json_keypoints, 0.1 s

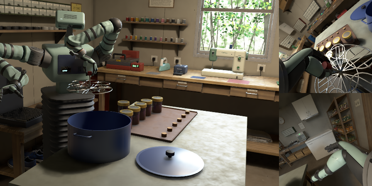R 554 -426 208, 92 18 -34, 19 -98 0, 81, tips 13 -10 103, 20 86 105, 5 88 105. L 370 27 272, 0 0 -100, -41 -91 0, 19, tips 13 -22 105, 20 -52 105, 6 -54 105. Base. Camera 2020 -561 571, -85 48 -23, 48 88 5
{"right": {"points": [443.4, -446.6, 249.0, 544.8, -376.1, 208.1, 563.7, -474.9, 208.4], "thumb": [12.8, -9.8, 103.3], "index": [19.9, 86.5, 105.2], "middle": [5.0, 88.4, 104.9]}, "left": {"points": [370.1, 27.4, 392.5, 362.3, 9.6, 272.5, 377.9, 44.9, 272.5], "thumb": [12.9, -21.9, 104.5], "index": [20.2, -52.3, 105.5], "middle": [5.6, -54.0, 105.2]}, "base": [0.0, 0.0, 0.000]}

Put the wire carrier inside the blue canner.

{"right": {"points": [443.9, -446.9, 248.6, 545.3, -376.3, 207.6, 564.2, -475.1, 207.9], "thumb": [12.9, -10.7, 103.2], "index": [19.9, 88.0, 104.9]}, "left": {"points": [371.3, 27.0, 393.1, 366.4, 16.2, 273.1, 376.0, 37.9, 273.1], "thumb": [15.0, -42.0, 98.4], "index": [18.2, -41.3, 101.8], "middle": [5.0, -44.6, 101.4]}, "base": [41.7, -51.4, 0.068]}
